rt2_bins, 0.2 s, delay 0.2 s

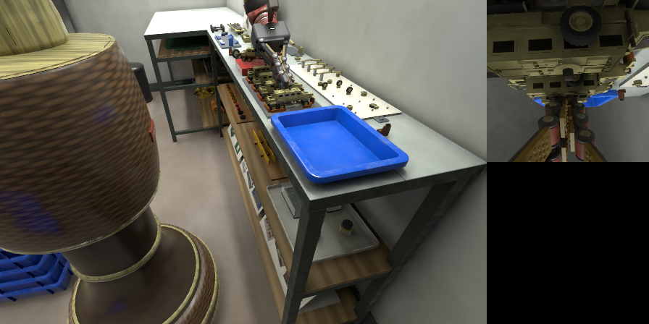R 527 37 838, 0 -86 -50, 100 -1 1, 0. Base. Camera 303 -500 1052, 16 77 -62, 97 -23 -4

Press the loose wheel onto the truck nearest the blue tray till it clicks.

0 130 129 138 134 118 119 255 128 128 128
